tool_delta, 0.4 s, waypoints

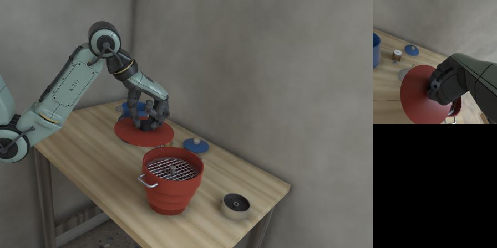R -64 375 756, -1 100 1, 92 0 39, 20, tips 20 35 149, 31 72 150, 8 76 151, -14 52 67. Base. Camera 589, 6 43 90, 99 -14 0

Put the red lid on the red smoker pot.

R390557487499499531485t502531488i497485494m499483493r500499500
